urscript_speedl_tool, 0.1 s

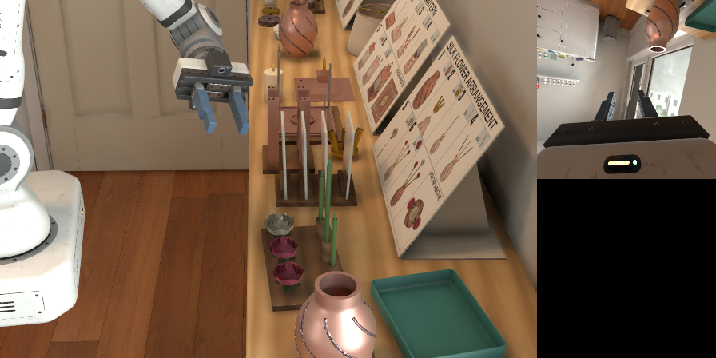R -63 528 1074, 26 31 -92, 91 23 33, 40. Base. Camera 1613, 0 50 87, 100 0 0

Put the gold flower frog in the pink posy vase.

speedl(in_tool([0.055, 0.170, -0.155, -0.36, 0.32, -0.31]), a=5)
rq_move(184)
set_base([0.000, 0.000, 0.00])
